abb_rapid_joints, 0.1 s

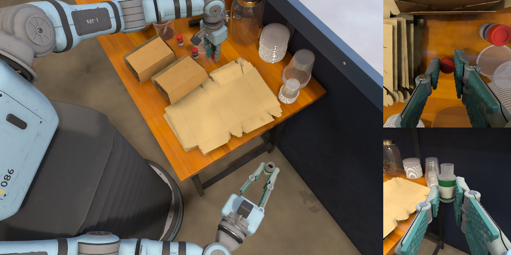R joints 41 -14 36 -103 57 -99, 550 127 184, 34 93 -14, 94 -35 0, 19. L joints 16 51 56 49 -85 25, 323 557 44, 0 -2 -100, -77 63 -1, 20. Torso joints 368. Camera 476 -54 860, -18 35 -92, 96 24 -10
T_ROB_R: MoveAbsJ [41.2,-14.4,36.2,-103.2,57.0,-98.5], vmax, fine, tool0;
T_ROB_R: g_MoveTo 19.3;
T_ROB_L: MoveAbsJ [16.5,50.9,56.4,49.3,-84.7,25.0], vmax, fine, tool0;
T_ROB_L: g_MoveTo 20.1;
Set_torso [368.1];

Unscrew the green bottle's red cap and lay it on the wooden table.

T_ROB_R: MoveAbsJ [41.1,-14.4,36.4,-103.3,57.1,-98.5], vmax, fine, tool0;
T_ROB_R: g_MoveTo 0.0;
T_ROB_L: MoveAbsJ [17.7,48.5,53.1,46.1,-82.3,23.4], vmax, fine, tool0;
T_ROB_L: g_MoveTo 0.0;
